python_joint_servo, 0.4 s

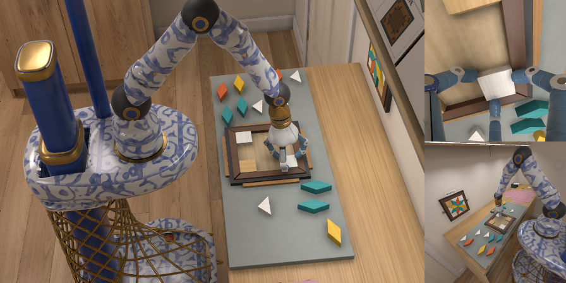R joints -2 33 -6 117 -5 23 44, 494 -49 839, 11 -10 -99, 72 -68 15, 52, tips 0 -36 138, 29 17 136, -28 16 136. Torso joints 529. Base. Camera 283 -1316 2230, 0 70 -71, 100 -6 -7
arm.servo_j([-0.032, 0.584, -0.110, 2.046, -0.082, 0.396, 0.776])
arm.gripper.move(0.052)
arm.move_thumb(0.000, -0.036, 0.138)
arm.move_index(0.029, 0.017, 0.136)
arm.move_middle(-0.028, 0.016, 0.136)
torso.move(0.529)
base.move(0.000, 0.000, 0.000)

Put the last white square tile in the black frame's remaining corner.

arm.servo_j([-0.034, 0.571, -0.111, 2.048, -0.082, 0.408, 0.777])
arm.gripper.move(0.057)
arm.move_thumb(0.000, -0.039, 0.141)
arm.move_index(0.032, 0.018, 0.139)
arm.move_middle(-0.031, 0.018, 0.139)
